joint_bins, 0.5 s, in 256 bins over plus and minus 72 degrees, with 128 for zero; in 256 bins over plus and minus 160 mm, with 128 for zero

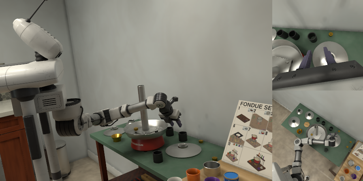R joints -66 76 77 109 137 98 -73, 804 200 145, 46 40 -79, 66 -75 0, 41. Torso joints 564. Base. Camera 343 -1229 652, 17 97 -19, 97 -19 -11

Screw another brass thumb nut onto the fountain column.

158 127 130 78 133 117 123 94 128 128 128 128
